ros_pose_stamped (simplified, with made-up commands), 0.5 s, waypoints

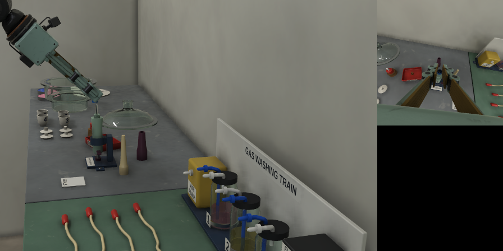R 559 -456 215, 3 -71 -70, -100 -5 0, 15. Camera -845 -320 526, 92 -27 -28, -28 -96 2
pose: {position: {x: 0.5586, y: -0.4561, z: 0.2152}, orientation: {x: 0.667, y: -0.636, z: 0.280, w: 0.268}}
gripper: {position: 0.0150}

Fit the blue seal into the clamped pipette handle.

pose: {position: {x: 0.5587, y: -0.4606, z: 0.2150}, orientation: {x: 0.666, y: -0.633, z: 0.286, w: 0.272}}
gripper: {position: 0.0100}
